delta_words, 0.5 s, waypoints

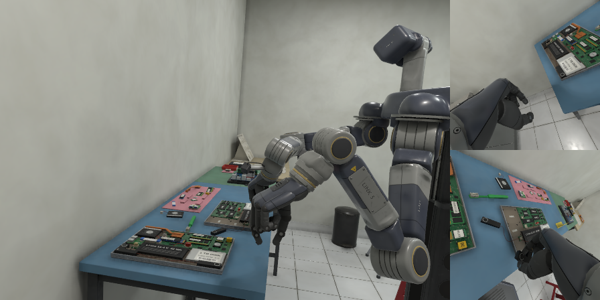R 134 307 998, 14 99 2, -43 5 90, 6, tips 15 33 124, 16 63 125, 6 45 63, -10 43 56, -22 42 51. L 107 251 617, 0 100 0, 100 0 3, 11, tips 15 -29 125, 15 -65 126, 6 -44 74, -10 -40 66, -21 -39 60. Base. Camera 404, 1 11 99, 100 -7 0

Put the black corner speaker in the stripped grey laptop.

R left 19 down 40 away 44 tipaway 5 cw 34 tipright 1 close 6t501507498i500493498m500500500r500500500l500500500 L away 1 open 1t500501500i500500500m500500500r500500499l500500500 B500500500
